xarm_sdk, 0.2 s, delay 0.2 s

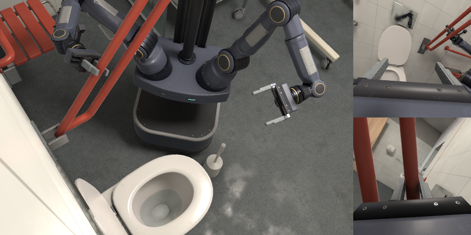R 419 -266 1050, 58 78 25, 53 -59 61, 30. L 356 304 907, 53 -84 -7, -80 -53 27, 110. Camera 1045 0 2041, -46 0 -89, -16 98 9
right.set_servo_cartesian([418.8, -265.6, 1049.6, 67.3, -48.8, 160.9])
right.set_gripper_position(232)
left.set_servo_cartesian([355.8, 303.6, 907.2, 104.4, -73.5, 18.3])
left.set_gripper_position(850)

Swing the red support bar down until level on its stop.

right.set_servo_cartesian([370.0, -213.2, 974.9, 81.4, -34.7, 156.5])
right.set_gripper_position(200)
left.set_servo_cartesian([355.7, 303.8, 907.3, 104.3, -73.5, 18.4])
